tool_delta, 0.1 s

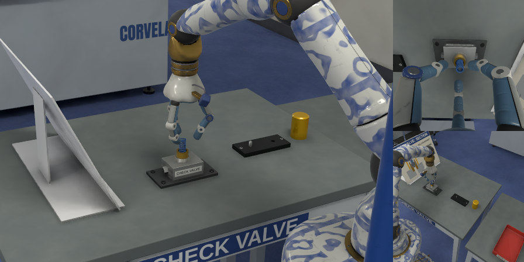R -12 631 1356, 1 100 1, -100 1 0, 41, tips 0 -29 146, 24 14 147, -24 14 147. Base. Camera 738, 1 42 91, 100 -3 0

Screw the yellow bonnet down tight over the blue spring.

R484478486500500489522t500490500i509505500m491506500 B500500500
